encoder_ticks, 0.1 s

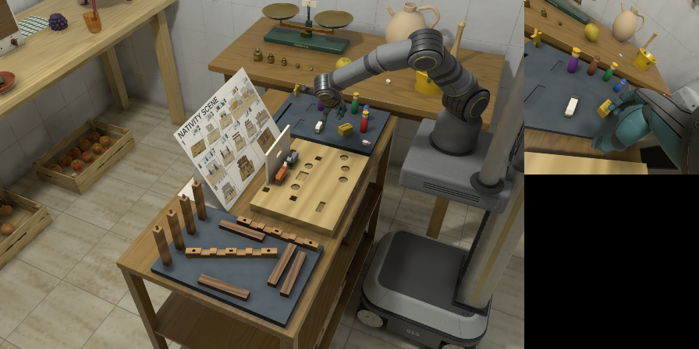R joints -53 37 -42 103 -9 62 137, 457 31 123, 21 -1 -98, -39 -92 -7, 53, tips 13 7 104, 18 72 105, 3 73 105. Torso joints 525. Base. Camera 35 1281 1052, 37 -65 -67, -89 -45 -5
1444,2470,1571,3215,1947,2754,3605,53,13,7,104,18,72,105,3,73,105,525,0,0,2048

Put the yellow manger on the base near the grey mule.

1457,2485,1526,3287,1934,2706,3646,54,13,6,104,18,72,105,3,73,105,525,0,0,2048
